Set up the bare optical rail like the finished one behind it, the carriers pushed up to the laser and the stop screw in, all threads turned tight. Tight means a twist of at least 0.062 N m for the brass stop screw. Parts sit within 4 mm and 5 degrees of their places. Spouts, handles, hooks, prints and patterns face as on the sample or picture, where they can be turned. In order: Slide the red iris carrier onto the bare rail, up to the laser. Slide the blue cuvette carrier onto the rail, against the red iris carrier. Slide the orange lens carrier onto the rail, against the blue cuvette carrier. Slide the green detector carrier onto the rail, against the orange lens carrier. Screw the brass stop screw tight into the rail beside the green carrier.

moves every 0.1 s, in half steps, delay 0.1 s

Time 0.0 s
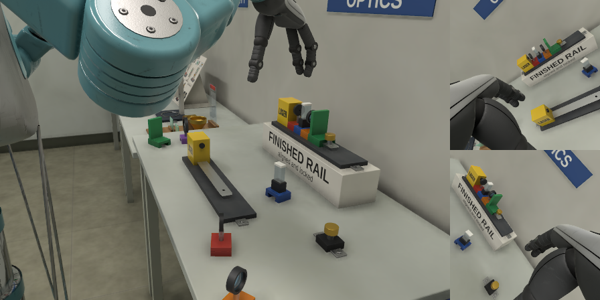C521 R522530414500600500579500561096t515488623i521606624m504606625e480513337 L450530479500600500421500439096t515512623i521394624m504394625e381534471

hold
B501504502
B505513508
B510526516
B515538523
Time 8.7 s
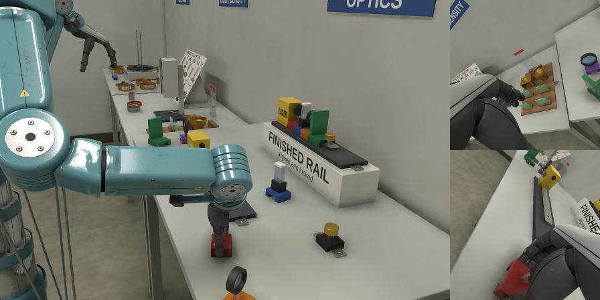C521 R498614415500600500501500600050t516509625i521574625m504572626e434551374 L396554573500600500435500424096t515512623i521394624m504394625e348563528

Rt501523497i499487497m500493498
Rt501523497i499485497m500491498
hold
hold
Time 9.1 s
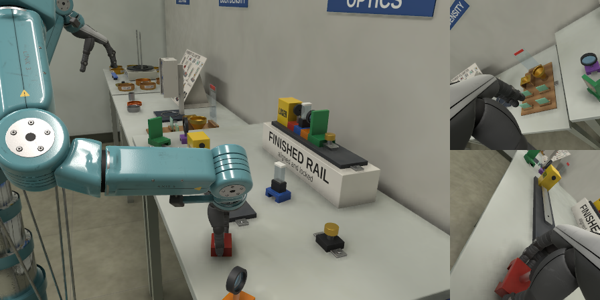C521 R498614415500600500501500600046t515512624i521573625m504573625e434551374 L396554573500600500435500424096t515512623i521394624m504394625e348563528

R500484500500502500500
R502466504500506500500
R503448516500518500500
R504442531501532502500
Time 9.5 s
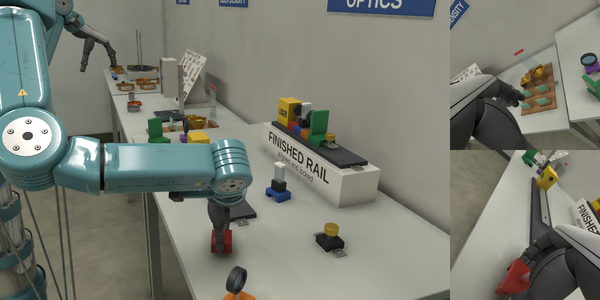C521 R498610416500600500502500600046t515512625i521572625m504573625e434551373 L396554573500600500435500424096t515512623i521394624m504394625e349563528

R508454549501546502500
R511476564500556500500
R514492571500562500500
R513498574500564500500e479546550
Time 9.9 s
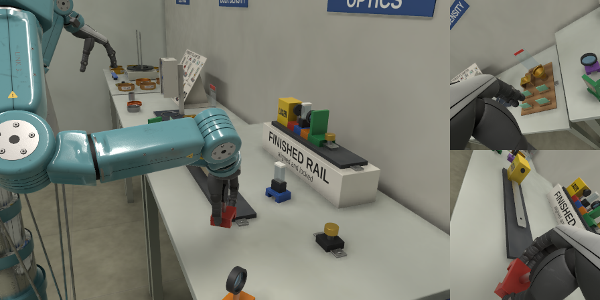C521 R500601425500600499533501595046t515512625i521572625m504573625e430552374 L396554573500600500435500424096t515512623i521394624m504394625e348563528

R513498574500564500500e480552565
R513498574500562500500e483554579
R514498571500562500500e485552594
R513502569500562500500
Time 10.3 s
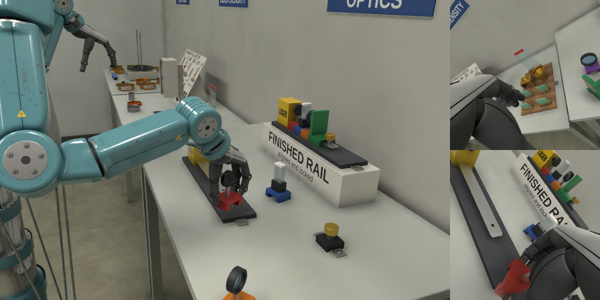C521 R502601440499600499571501570046t515512625i521572625m504573625e426563387 L396554573500600500435500424096t515512623i521394624m504394625e349563528

R512516561499556498500e488534590
R511530550499544498500e494520561
R507536528499526498500e496508529
R503530510
